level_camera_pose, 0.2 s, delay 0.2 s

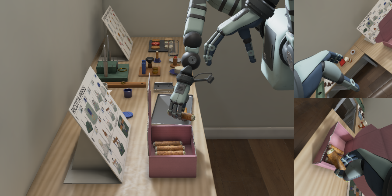R 109 661 1421, -4 98 19, -46 15 -87, 18, tips 13 23 104, 18 54 105, 4 54 105, -11 53 102. L 182 290 915, 0 100 0, 100 0 -3, 81, tips 13 10 103, 18 -89 104, 3 -89 105, -11 -90 102. Base. Camera 1638, -1 39 92, 100 2 0
R527665605496598519454515413018t500500500i500500500m500500500r500500500 L545573479500600500600500497081t500500500i500500500m500500500r500500500 B500500500

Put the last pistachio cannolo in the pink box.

R521665584490598520481518403003t501508498i500494498m500499500r500499500
